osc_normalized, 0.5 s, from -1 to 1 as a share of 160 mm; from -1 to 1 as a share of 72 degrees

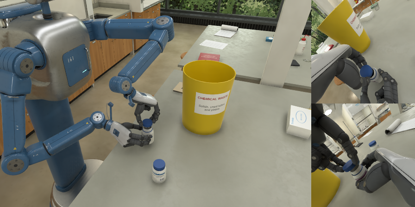R 568 -9 1024, 71 62 -34, 66 -75 1, 58, tips 22 28 176, 33 107 178, 9 107 177, -15 60 80, -31 60 72. L 572 5 1105, 0 1 -100, -64 -77 0, 46, tips 21 -29 177, 34 -97 178, 8 -95 177, -15 -61 79, -31 -59 72. Camera 973 -873 1875, -31 77 -56, 93 38 0

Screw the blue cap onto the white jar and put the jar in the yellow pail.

[0.000, 0.000, 0.000, 0.000, 0.000, 0.000, 0.37, 0.006, 0.000, 0.000, 0.000, 0.000, 0.000, 0.000, 0.000, 0.000, 0.002, 0.010, -0.006, 0.000, 0.000, 0.000, 0.012, -0.029, -0.033, 0.000, 0.000, 0.000, 0.54, 0.000, 0.000, 0.000, 0.000, 0.000, 0.000, 0.003, -0.009, 0.005, 0.000, 0.000, 0.000, 0.000, 0.000, 0.000]
